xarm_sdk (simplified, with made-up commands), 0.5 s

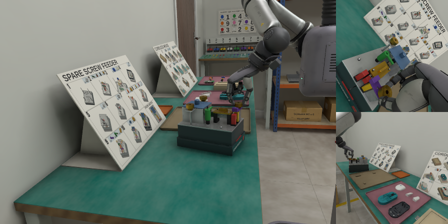R 323 179 134, 0 0 -100, 100 -5 0, 9, tips 12 24 104, 15 54 105, 5 38 53, -8 37 46. Base. Camera 299 1001 369, 27 -91 -30, -96 -27 -6
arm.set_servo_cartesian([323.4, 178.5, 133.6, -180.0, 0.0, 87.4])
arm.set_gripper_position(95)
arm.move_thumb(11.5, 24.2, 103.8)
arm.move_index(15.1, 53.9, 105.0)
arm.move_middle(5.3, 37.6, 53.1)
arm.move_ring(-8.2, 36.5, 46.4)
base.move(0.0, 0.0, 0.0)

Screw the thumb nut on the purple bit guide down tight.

arm.set_servo_cartesian([323.1, 178.3, 133.9, -180.0, 0.1, 86.8])
arm.set_gripper_position(221)
arm.move_thumb(11.8, 15.9, 103.9)
arm.move_index(13.5, 62.8, 105.3)
arm.move_middle(5.3, 37.1, 56.6)
arm.move_ring(-8.2, 35.5, 49.4)
base.move(-0.1, 0.0, 0.0)
